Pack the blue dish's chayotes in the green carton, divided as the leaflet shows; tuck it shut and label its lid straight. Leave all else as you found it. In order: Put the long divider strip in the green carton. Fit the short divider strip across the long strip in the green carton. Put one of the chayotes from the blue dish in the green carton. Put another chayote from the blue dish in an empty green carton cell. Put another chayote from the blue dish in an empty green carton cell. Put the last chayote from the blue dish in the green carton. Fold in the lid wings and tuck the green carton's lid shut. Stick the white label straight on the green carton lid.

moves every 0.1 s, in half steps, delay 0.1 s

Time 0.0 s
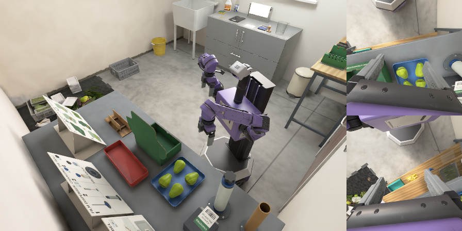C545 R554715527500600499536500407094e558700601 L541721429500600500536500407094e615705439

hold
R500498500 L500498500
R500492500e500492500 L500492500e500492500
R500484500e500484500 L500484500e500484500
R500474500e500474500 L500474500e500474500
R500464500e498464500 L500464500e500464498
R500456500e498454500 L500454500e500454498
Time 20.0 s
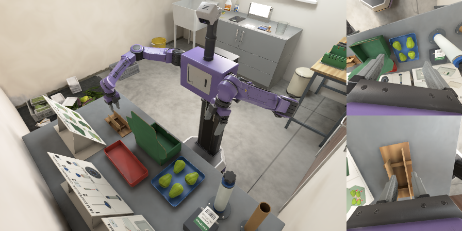C545 R395742512500600500573500569035e434673585 L542678411479597493531500405094e628662427

R504522501
R506544503
R506560503
R504566501
R502564502
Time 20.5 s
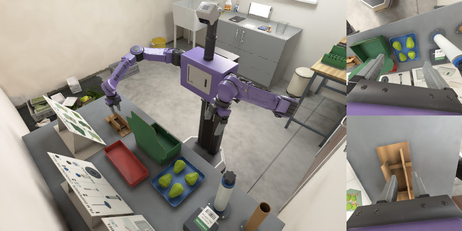C545 R396748513500600500573499569035e434674585 L543678411478597493531500405094e628662427

R500558502
R500540500
R500522500
hold
R500502500498500500465
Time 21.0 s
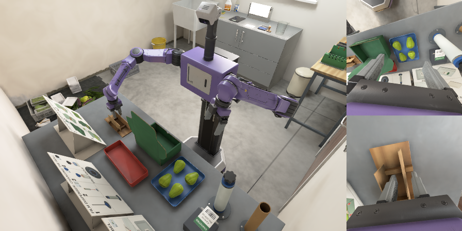C545 R396757513500600500573499569035e434677583 L542678411479597493531500405094e628662427

hold
hold
hold
hold
hold
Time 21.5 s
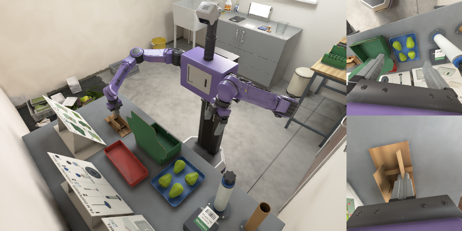C545 R396757513500600500573500569002e434677583 L542678411478597493531500405094e628662427

hold
hold
hold
R500470500e501494508
R504440497e502484512
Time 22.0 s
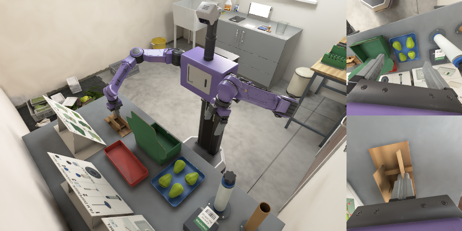C545 R396757513500600500573500569002e434677583 L542678411478597493531500405094e628662427

R524420485e501474508
R550418469e502466502
R582422449502500500500e503462490
R604426436e501464478
R620430430e502462469
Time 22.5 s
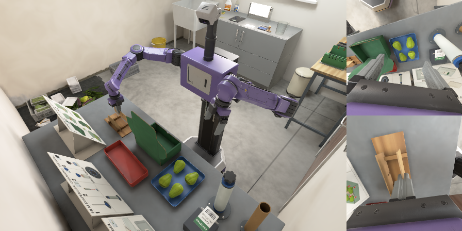C545 R404743507500600499573501569002e434673585 L542678411479597493531500405094e628662427

R628432430e503460463
R636440433e505460459
R640450433e506464451
R637470425
R632490414
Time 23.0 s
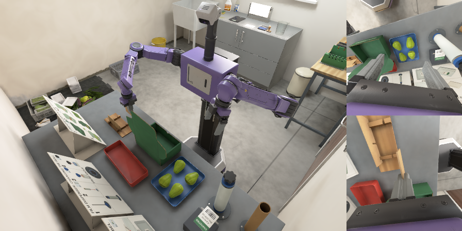C545 R429731494500600500573500569002e435665578 L543678411479597493531500405094e628662427

R624506399500498500500e518482391
R616514386e526492377
R609518379e535502368
R603520377e543508371
R590524391e545514385
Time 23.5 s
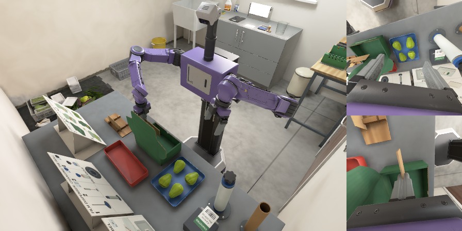C545 R452732473500600501572500569002e439661557 L542678411479597493531500405094e628662427

R573524412
R547520443
R524512471
hold
hold
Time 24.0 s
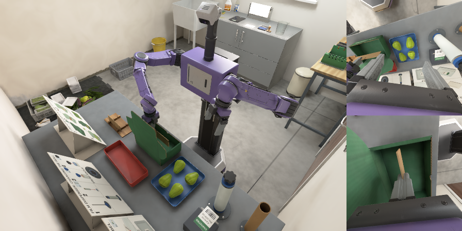C545 R464736459500600500572500569002e446663539 L543678411478597493531500405094e628662427

hold
hold
R502514498500500500504
R504528497500502500500
R502542498
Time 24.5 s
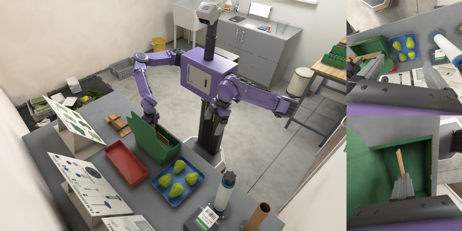C545 R464737459500600500572500569002e446664539 L543678411478597493531500405094e628662427

R502548500
R500552500
R500556502e497536494
R500560500
R500562500
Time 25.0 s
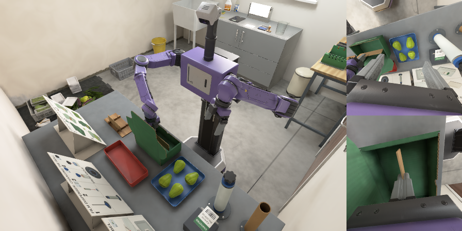C545 R465748459500600500573500569002e446670537 L543678411478597493531500405094e628662427

R500558500
R500552500
R502542502
R500532502
hold
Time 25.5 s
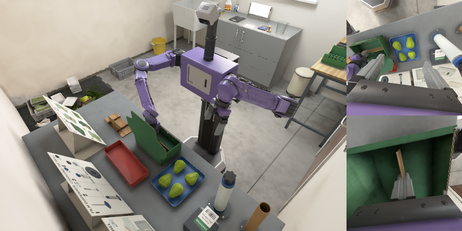C545 R464757458500600500573500569002e446674536 L543678411478597493531500405094e628662427

hold
hold
hold
R500500500500500500523
hold
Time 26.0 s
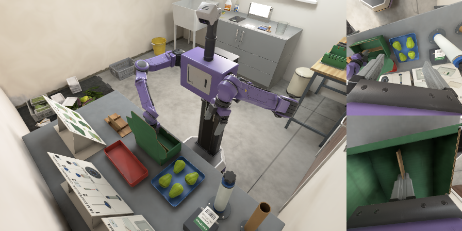C545 R465759459500600500573500569003e446675536 L543678411478597493531500405094e628662427

hold
hold
R500496500
R500474500
R498446500e497474506
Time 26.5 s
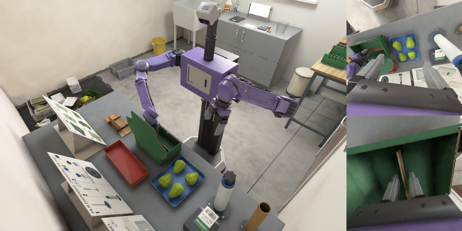C545 R464759459500600500573500569025e446675536 L542678411478597493531500405094e628662427

R495422505e492462517
R488410516500500500510e488456528
R464416547e473454556
R438426581e460458590
R414438610e452464621
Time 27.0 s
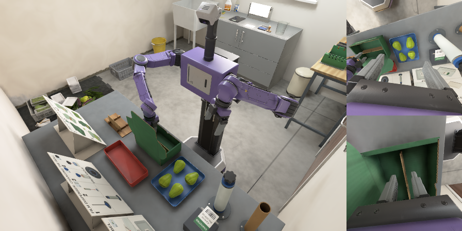C545 R462744462500600499573501569035e444668540 L543678411478597493531500405094e628662427

R400448628e454476637
R386458626e462488638
R372466616e473500627
R355480590e483510599
R340496570e489520568
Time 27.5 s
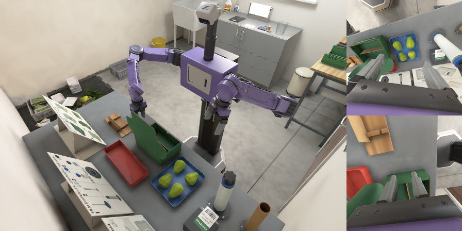C545 R441734485500600499573501569035e436664565 L542678411478597493531500405094e628662427

R330510555e493524539
R325518548e495528521
R325524548e494532503
R329528547e494534489
R350534542e497532480
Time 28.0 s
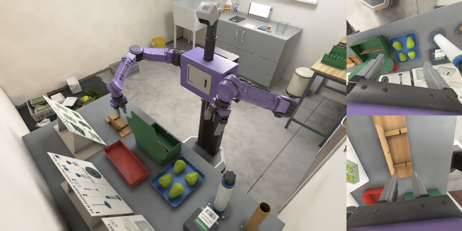C545 R408736495501600500573500569035e434668574 L542678411478597493531500405094e628662427

R378538536e499532478
R421530525
R457518514
hold
hold
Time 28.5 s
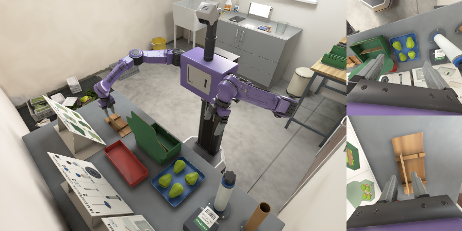C545 R389742501501600500573500569035e434674571 L542678411479597493531500405094e628662427

hold
hold
R498524498
R497546496
R497564496
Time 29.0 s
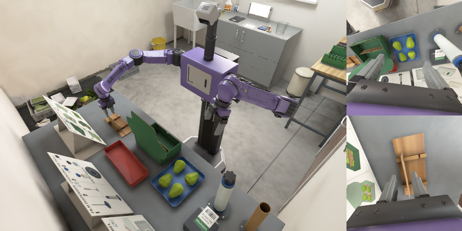C545 R389743501500600500573500569035e434674570 L542678411478597493531500405094e628662427

R500566498
R500564500
R500556500
R500540500
R500522500
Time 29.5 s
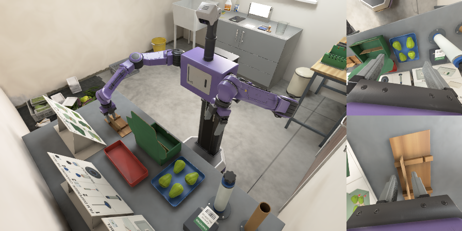C545 R388756500500600500573500569035e434679568 L542678411479597493531500405094e628662427

hold
R500502500500500500465
hold
hold
hold
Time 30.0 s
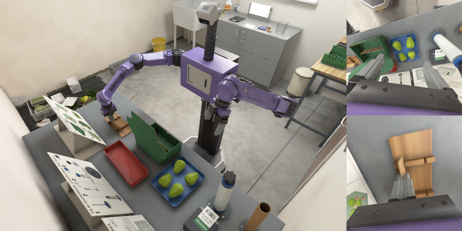C545 R388757500500600500573500569002e434680567 L543678411478597493531500405094e628662427

hold
hold
R500468500
R506438501e496480517
R532420500500510500500
R566422497500520500500
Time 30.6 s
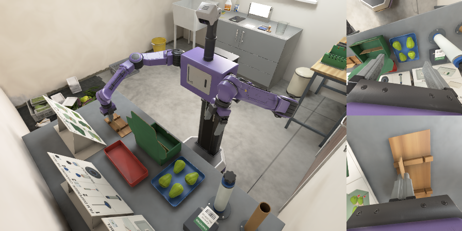C545 R388754500500600500573500569002e434678568 L542678411479597493531500405094e628662427

R605432500500536500500
R635440500502546500500
R656446503502558498500
R666452502502566498500e508454541
R667458498501576496500
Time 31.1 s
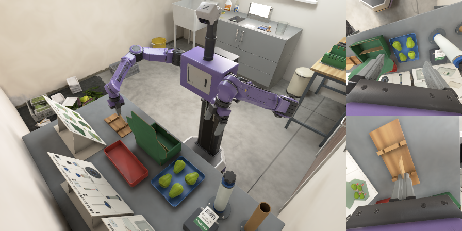C545 R407740500498600499586502550002e434669578 L542678411479597493531500405094e628662427

R664464488501582496500
R658470471502586498500
R649476452502586498500e515444444
R640484431502586498500e519448413
R633490410500586498500e527452387
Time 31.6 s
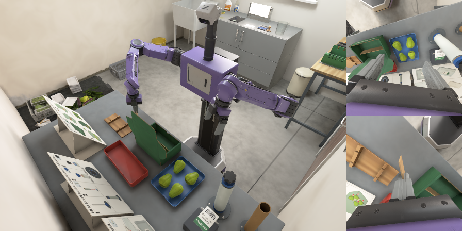C545 R441733495499600500600501494002e437657574 L542678411479597493531500405094e628662427

R625496393500582498500e539456368
R619500379500578500500e551464354
R612506370500570500500e563476350
R605512367498562500500e571490353
R591520379498550500500e570504372
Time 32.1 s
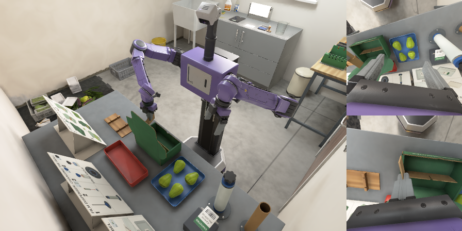C545 R462732476499600501585501448002e444651553 L542678411479597493531500405094e628662427

R573526399498540498500e561514397
R548522433498526498500e542514434
R527514464e522512465
Re508504487
R503502496498502500500
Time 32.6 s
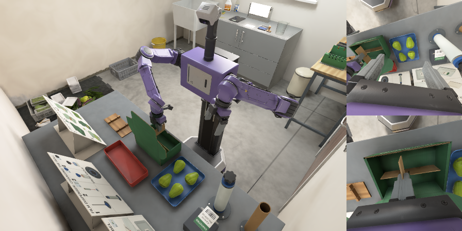C545 R475736457500600501569500428002e454652533 L543678411479597493531500405094e628662427

hold
hold
R500514498500500500504
R498528498
R498540498
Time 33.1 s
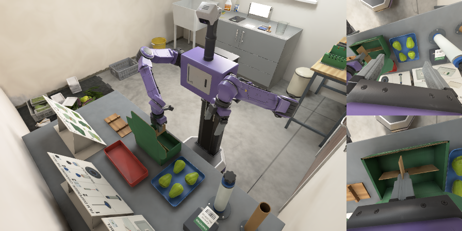C545 R476736457500600500569500427002e455652533 L543678411478597493531500405094e628662427

R498544498
R500540498
R502536498
R504532497e499524490
R505530495
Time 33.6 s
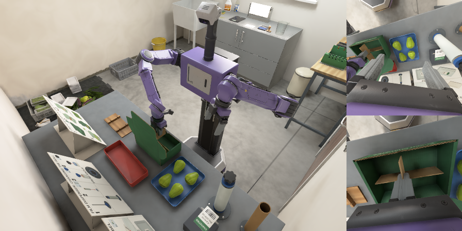C545 R476745456500600500569500427002e455657530 L543678411478597493531500405094e628662427

R505530495
R505532495
R504534497
R502536498
R500540500
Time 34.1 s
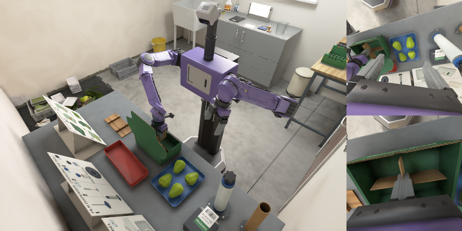C545 R476750455500600500569500427002e455660528 L542678411478597493531500405094e628662427

R500542500
R500538500
R500530500
R500518500
hold
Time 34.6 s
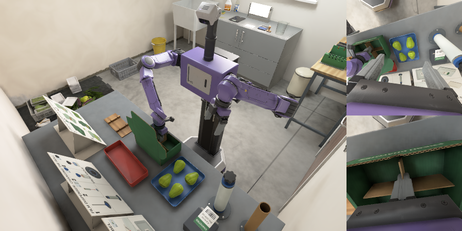C545 R476758455500600500569500427002e456664527 L542678411479597493531500405094e628662427

hold
hold
R500502502500500500523 L478530483502500498484
R498496502 L455560466501498496500
R498476500e493494509 L434594446503498494500
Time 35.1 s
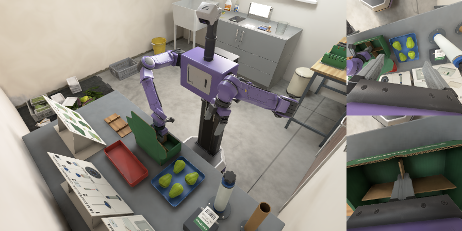C545 R476759455500600500569500427003e456664526 L542679411479597493531500405084e628662427

R498450500 L421612436503496492500
R496424503 L416622429505494489500
R494406513500498500500 L416626427504494487500
R477398537498496500500e475438558 L415628425504494485500
R460396566496492501500e461434588 L415630425504494483500e379500468
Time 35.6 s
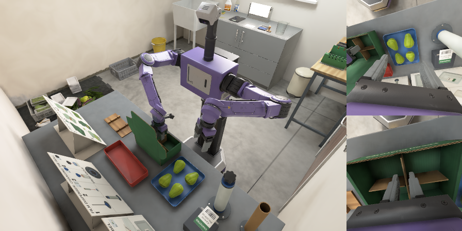C545 R476749456500600500569500427025e455659529 L528699399486599496534501406078e616658422

R441398591496488503500e449436618 L415630425504494485500
R433398606494486503500e449442634 L416630427502494486500
R429400614494484503500e455452647 L418632428502494488500
R429402616493482505500e462462656 L422632432501496490500
R427402617493480505500e471476661 L434622442499496494500
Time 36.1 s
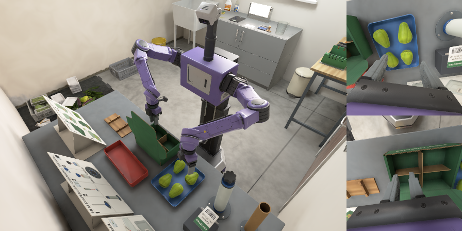C545 R466729472498600495574498433025e446647551 L511724384497600500538501408078e590660416

R427404617493478505500e480490664 L450604456
R427404617493476505500e489504663 L468570474
R427404619491476507500e499518662 L484538486498500500500
R427404619491476507500e508530654
R427404619493478507500e515540645
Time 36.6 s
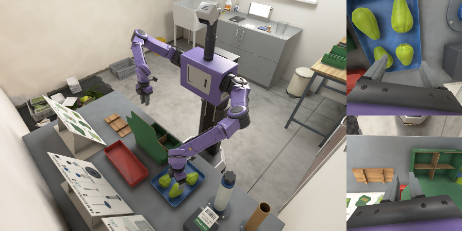C545 R451710494496599488583497444025e442645583 L502742376501600500540500408078e573669417

R427406619493478507500e522550632
R427408619495480507500e524556618
R427408621495482507500 L500500500
R429408618497484506500
R436418609497488506500
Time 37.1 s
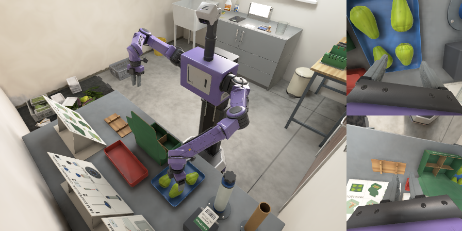C545 R437691517493598481590498457025e446654610 L502743375500600500539500408078e572669417

R446432592499490504500
R464456563
hold
R492490513
hold
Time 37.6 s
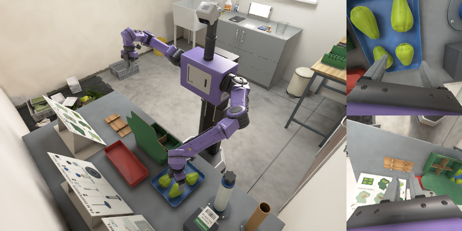C545 R428679534492597478593500462025e450662619 L502743376500600500539500408078e572669417

hold
hold
L500530500500506500500
L500560500500510500500
L500586500500510500500
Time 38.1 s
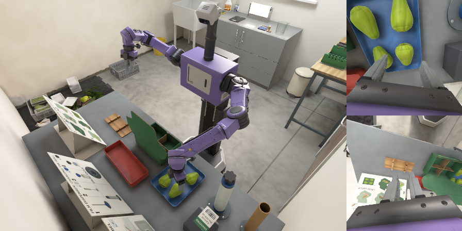C545 R428678534492597479593500462025e450661619 L502743375500600500539500408078e572670417

L500590500500508500500
L500584500
L500570500
L502548500
hold
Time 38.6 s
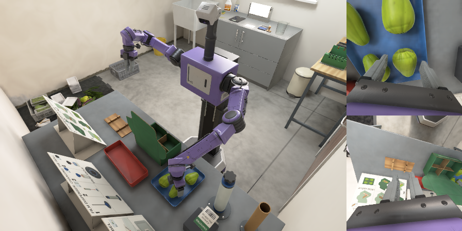C545 R427678534492597479593500462025e450661619 L502761375501600500534500406078e568678417

hold
L500502500500500500477
hold
hold
hold
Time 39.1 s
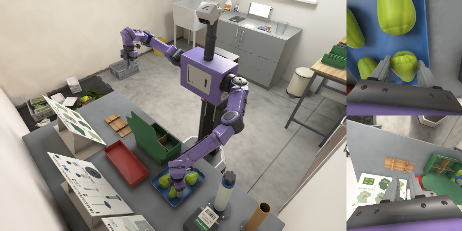C545 R428678534492597479593500462025e450661619 L502763375501600500534500406062e568678417

hold
hold
L500466500500500502493e516488496
L501432504500500502504e521468493
L505408522500496500500e541452492
L510406547500490500500
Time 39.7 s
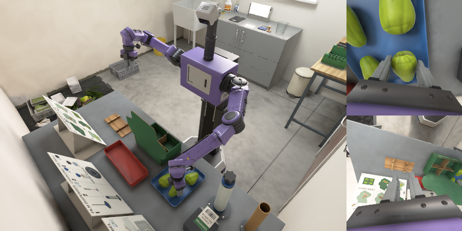C545 R427679534492598479593500462025e450661619 L502759375500600500534500406059e569677417

L516416587500484500500
L522426620500478500500
L524436646502472498500
L521446661502466498500e555442507
L510456666502460498500e532448510
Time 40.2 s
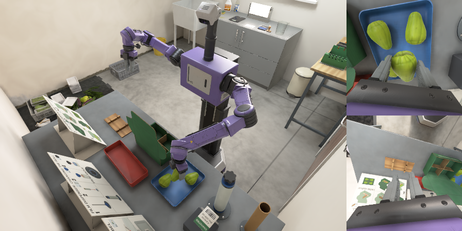C545 R427678534492598479593500462025e450661619 L504743391499600499544499410059e582664416

L494466668502456500500e504452514
L472478665502452500500e466450519
L449488662502450500500e433452525
L428496655502450500500e402458533
L413502649502452500500e383464544
